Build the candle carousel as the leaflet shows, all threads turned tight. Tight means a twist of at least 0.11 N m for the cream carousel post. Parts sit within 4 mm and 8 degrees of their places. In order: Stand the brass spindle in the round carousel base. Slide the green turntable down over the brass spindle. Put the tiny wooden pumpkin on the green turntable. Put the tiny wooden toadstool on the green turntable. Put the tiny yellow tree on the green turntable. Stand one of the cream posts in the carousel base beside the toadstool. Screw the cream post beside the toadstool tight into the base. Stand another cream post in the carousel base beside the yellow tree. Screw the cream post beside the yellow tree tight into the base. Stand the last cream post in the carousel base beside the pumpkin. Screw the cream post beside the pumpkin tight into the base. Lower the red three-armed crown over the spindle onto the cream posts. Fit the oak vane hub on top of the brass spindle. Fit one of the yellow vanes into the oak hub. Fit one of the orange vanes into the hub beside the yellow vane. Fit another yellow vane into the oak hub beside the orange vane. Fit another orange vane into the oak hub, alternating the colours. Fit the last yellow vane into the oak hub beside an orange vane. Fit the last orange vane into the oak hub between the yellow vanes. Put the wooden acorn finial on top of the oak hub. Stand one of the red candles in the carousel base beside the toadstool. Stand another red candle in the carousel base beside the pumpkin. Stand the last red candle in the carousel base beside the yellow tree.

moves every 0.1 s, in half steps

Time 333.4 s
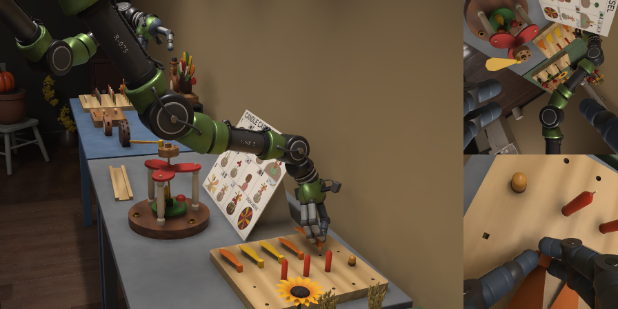C519 R560657545518586452438471427002t500490644i512507645m488512647e464576525 L445564664534562429583445492070t500544645i512457646m488457646e370564633

R440464512498470501500
R422458518497462502500
R411452523497460502500
R406446529498458504500
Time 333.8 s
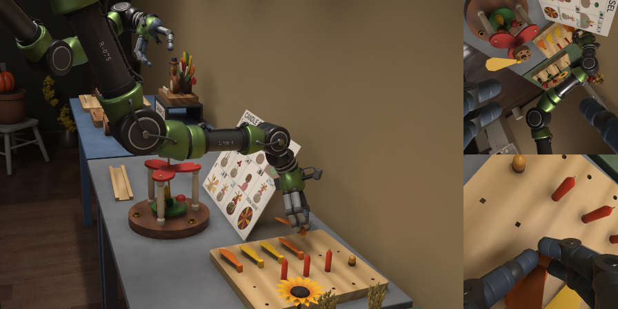C519 R548650549527585455456470416002t500490645i512506645m488512647e449584519 L445564664534562429583445492070t500544645i512457646m488457646e370564633

R404444533496458505500
R403440539495456503500
R404440540495456503500
R403440543498456504500
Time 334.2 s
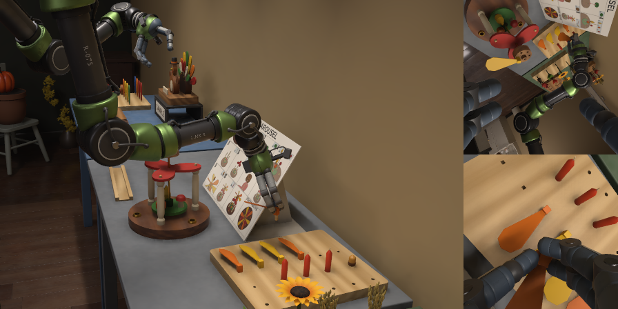C519 R530640556537585462481467408002t500490645i512506645m488512647e434588513 L445564664534562429583445492070t500544645i512457646m488457646e370564633

R404440545498458504500
R406440546495458503500
R408440547495456503500
R410444546495456503500
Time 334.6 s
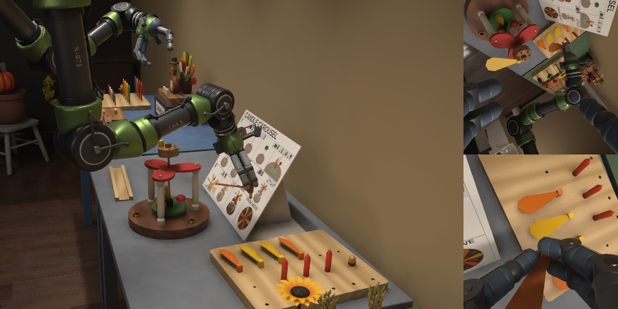C519 R514629564545585471507465407002t500490645i512506645m488512647e425589508 L445564664534562429583445492070t500544645i512457646m488457646e370564633

R411446547498458504500
R411448547498458504500m500491496
R414450548498458504500
R413454546497456502500
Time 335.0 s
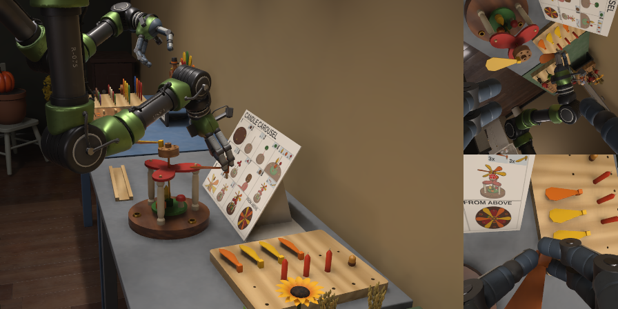C519 R498619573550585483532463413002t500490645i512506645m488511647e421589504 L445564664534562429583445492070t500544645i512457646m488457646e370564633

R414456545497456502500
R414458545498456501500
R416462544498456501500
R415466542498456501500
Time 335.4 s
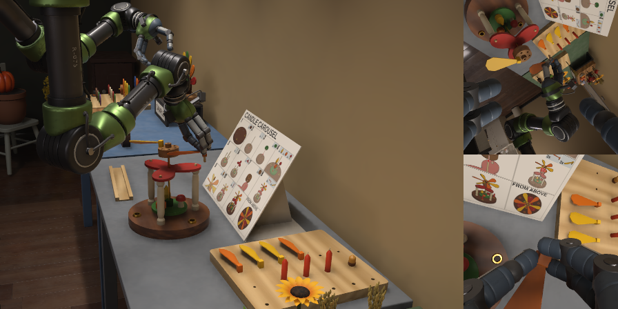C519 R483612582553585496555462425002t500490645i512506645m488511647e420589503 L445564664534562429583445492070t500544645i512457646m488457646e370564633

R415468542498456501500
R415470542500458503500
R415474542501458502500
R418480540501458502500
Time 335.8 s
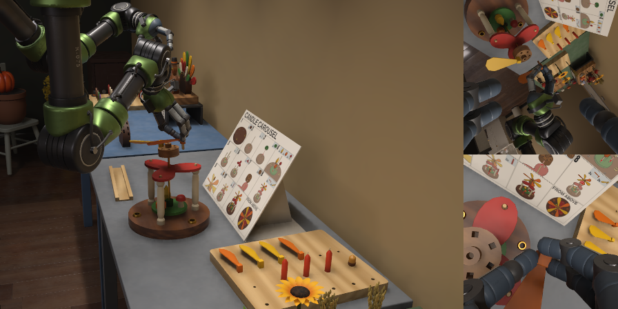C519 R467606591552585509573462443002t500490645i512506645m488511647e421589503 L445564664534562429583445492070t500544645i512457646m488457646e370564633

R422486535500460500500
R433498530501466502500
R448508524501474502500
R470510513501484502500
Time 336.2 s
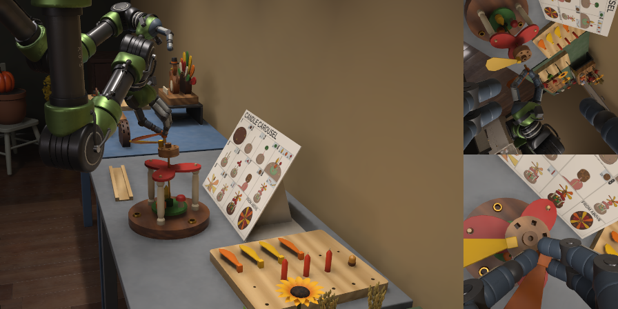C519 R455606597548585520584462460002t500490645i512506645m488511647e421589503 L445564665534562429583445492070t500544645i512457646m488457646e370564633

hold
hold
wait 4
R500500497
hold
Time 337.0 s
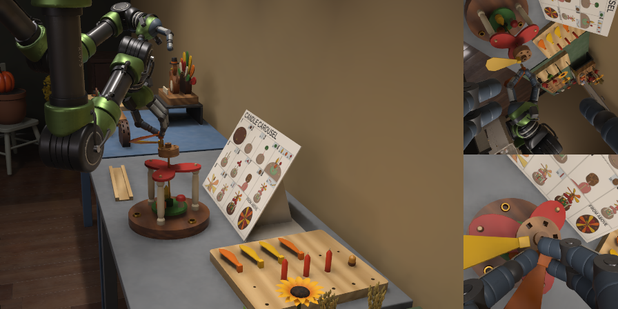C519 R453607598547585522585463463002t500490645i512506645m488511647e421589503 L445564664534562429583445492070t500544645i512457646m488457646e370564633

hold
R500502497
R500506497500498503500
R502508496498496504500
R502510496
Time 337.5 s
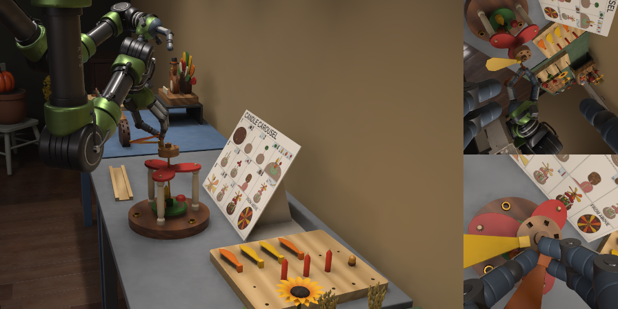C519 R454608598546586522586463464002t500490645i512506645m488511647e421589503 L445564664534562429583445492070t500544645i512457646m488457646e370564633

R500510497500498503500
R498512497
R499510496
R499512496
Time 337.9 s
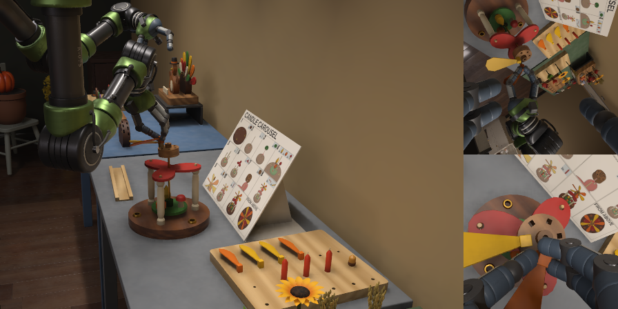C519 R454610597545587522587464465002t500490645i512506645m488511647e421589502 L445564665534562429583445492070t500544645i512457646m488457646e370564633

R500510497
R500512497
R500510497
R500510497
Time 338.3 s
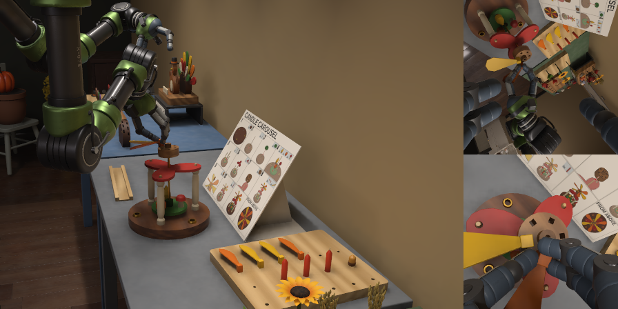C519 R454612597545587522587464465002t500490645i512506645m488511647e421589501 L445564664534562429583445492070t500544645i512457646m488457646e370564633

R500510497
R500512497
hold
R499504498
